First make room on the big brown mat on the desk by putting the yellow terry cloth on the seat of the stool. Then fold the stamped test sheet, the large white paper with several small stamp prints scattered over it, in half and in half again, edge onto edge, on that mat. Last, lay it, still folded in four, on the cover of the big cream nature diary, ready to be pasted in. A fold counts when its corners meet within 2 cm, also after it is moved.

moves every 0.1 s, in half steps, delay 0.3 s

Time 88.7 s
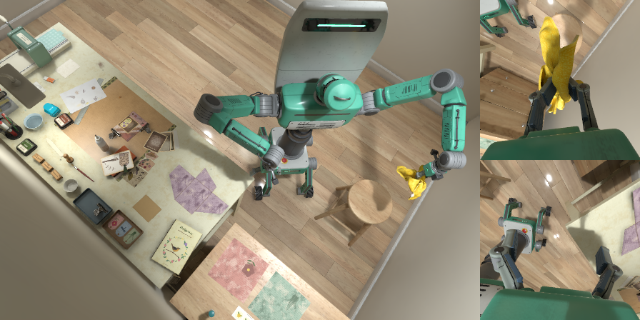C567 R562845377500600500400500492116e493780424 L748830374500600500600500508009e747754456

L508576498
L510590495
L508598498e520528459
L508598498
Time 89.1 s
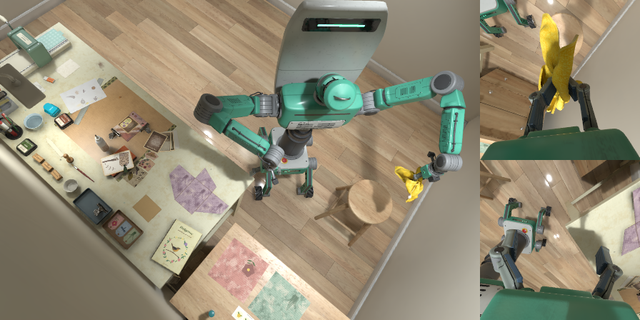C567 R562845377500600500400500492116e493780424 L748838374500600500600500508009e748755455

L510596497498500500500
L510596497
L508598498
L508598498e513542443
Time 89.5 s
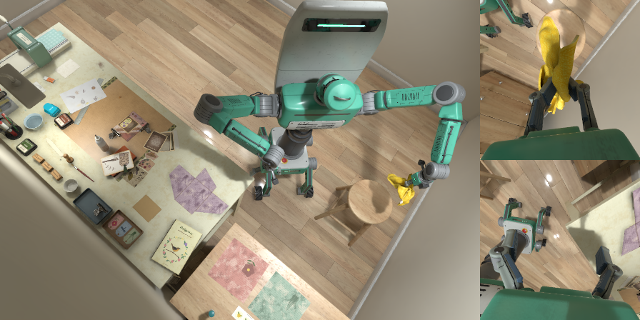C567 R562845377500600500400500492116e493781424 L750860372500600501600500507009e752760446

L508596498e513548443
L508596498e509550443
L506596500e505554442
L504596500e501556442
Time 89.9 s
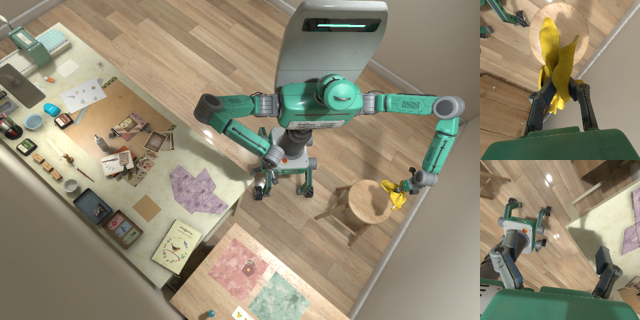C567 R562845377500600500400500492116e493780424 L752882371500600500600500507009e754768435

L502596502e499560444
L500596504
L498596504
L496594506
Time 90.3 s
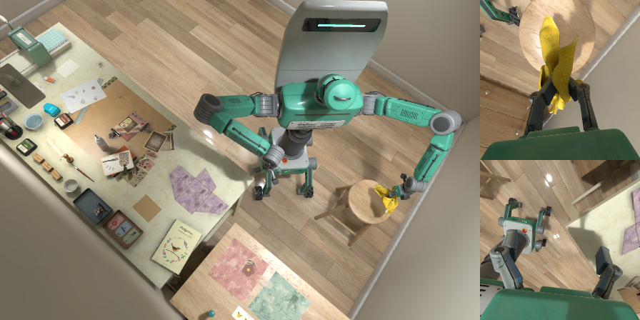C567 R562845377500600500400500492116e493780424 L753905371500600500600500507009e756780422

L497588510
L495582514
L495572516
L493562520
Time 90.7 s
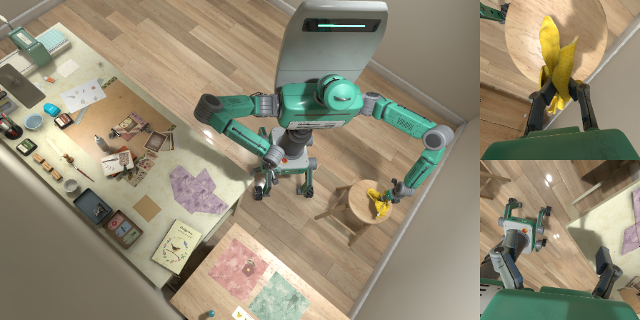C567 R562845377500600500400500492116e493780425 L753927372500600500600500507009e755794411

L493558522
L491558523
L493550518
L495536514500498500540
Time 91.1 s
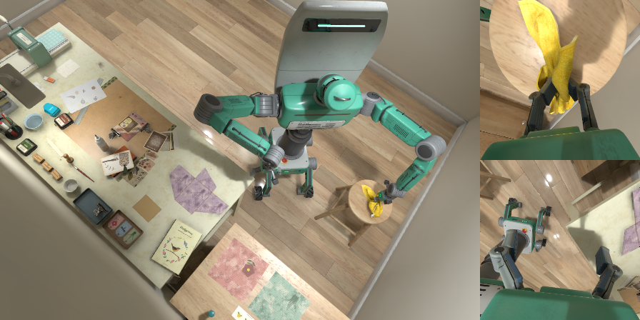C567 R562845377500600500400500492116e493780425 L752943376500600500600500507009e752807403

L497516510500498500540
L498502504500500500540
L500496502500500500540
L500498500500500500536
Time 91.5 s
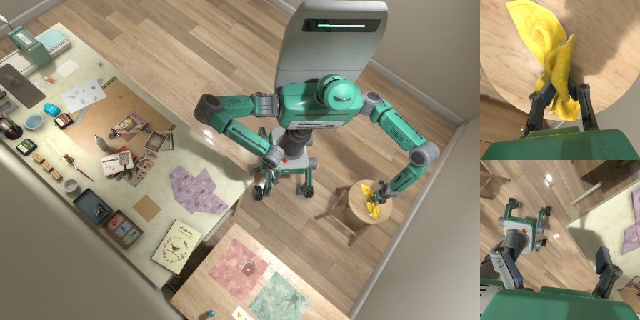C567 R562845377500600500400500492116e493780425 L750953379500600500600500507009e750816399

hold
hold
L500496502
hold
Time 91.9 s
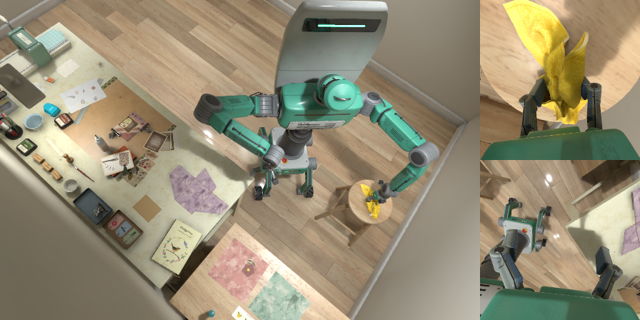C567 R562845377500600500400500492116e493780425 L750953379500600500600500507050e750816399

hold
hold
hold
hold
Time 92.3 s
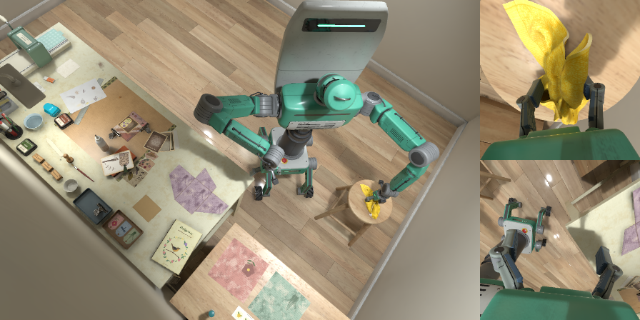C567 R562845377500600500400500492116e493780424 L751953379500600500600500507060e750816399

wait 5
L502472502500508500500
L502442500500516500500
L500418500498524500500
L500404502500528500500e520426539
L498398500500530500500e525422551
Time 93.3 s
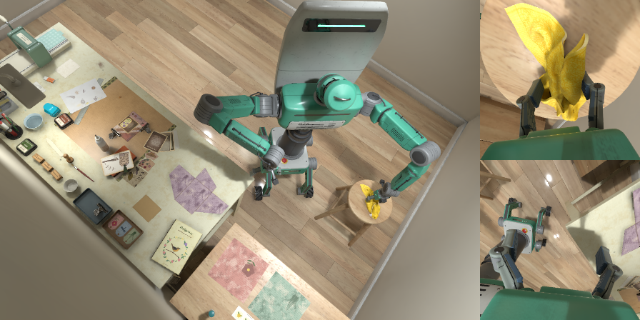C567 R562845377500600500400500492116e493781425 L751950379500600500600500503060e750815400

L494398500500532500500e523426555
L486400501500532500500e517432553
L478400497502532500506e511436551
L468404496502532500500e505444548
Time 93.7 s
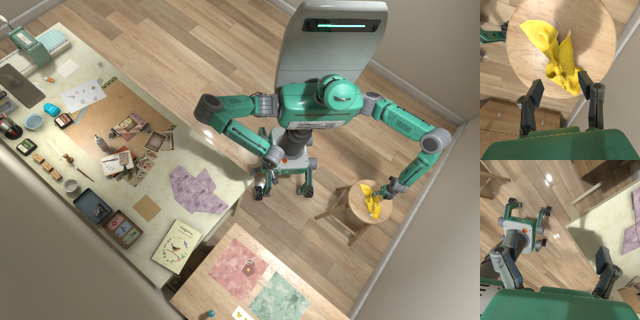C567 R562845377500600500400500492116e493781424 L751929379500600499598500482060e753797408

L460406496500532500511e500448546
L452410497500530500500e494452540
L446414495502530500506e490458533
L442416493502530500500e488464529
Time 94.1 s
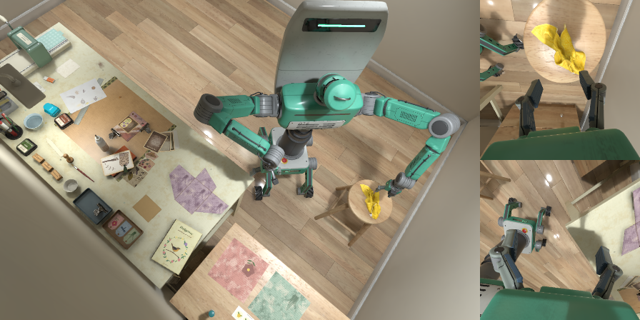C567 R562845377500600500400500492116e493780424 L745908378500600500591500458071e755782420

L442416493500528500505e490468529
L442418495500528500500e489472527
L442418495500530500505e489476523
L440418495500528500500
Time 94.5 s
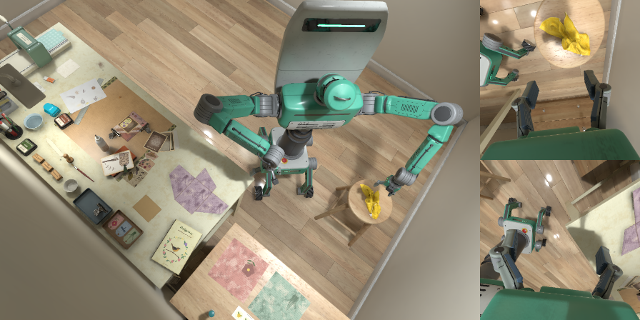C567 R562845377500600500400500492116e493780424 L733889377500600500579500439081e753772428

L442416493500528502505
L442416495502530502500
L442418495502528500505
L442418493500528500500
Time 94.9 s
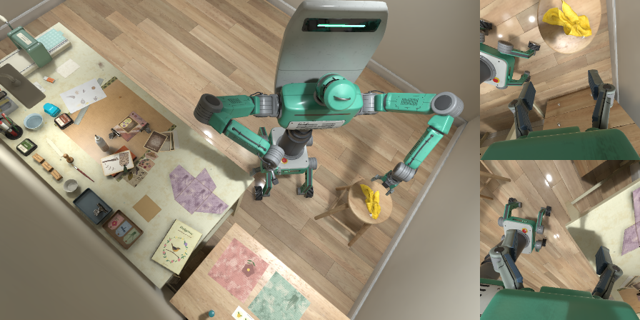C567 R562845377500600500400500492116e493780424 L720871375501600499564499423091e750765435

L444420493500528502503e488490505
L452432497500524502500e490494501
L464448498500518500500e488494497
L482470499500510500500
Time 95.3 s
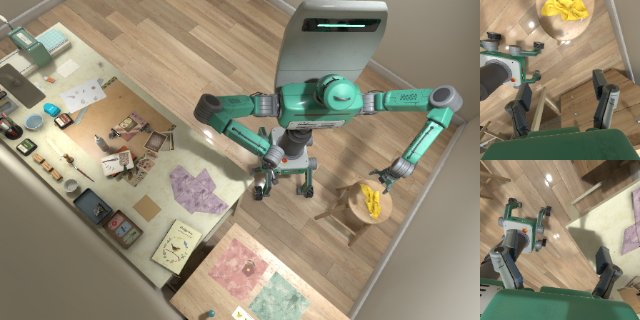C567 R562845377500600500400500492116e493780424 L707853374500600500545499411100e746760438

hold
L502498502
hold
hold
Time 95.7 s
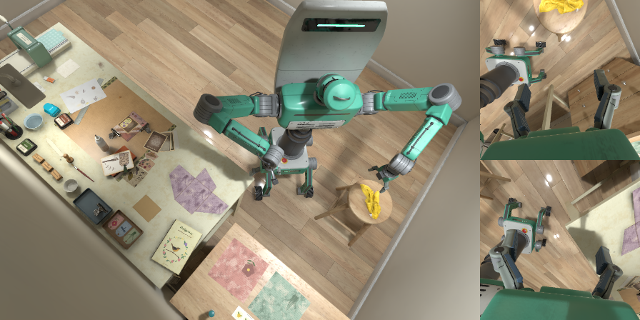C567 R562845377500600500400500492116e493780424 L700844373500600500535500406100e744758439

hold
hold
L502500502
hold
L502498502
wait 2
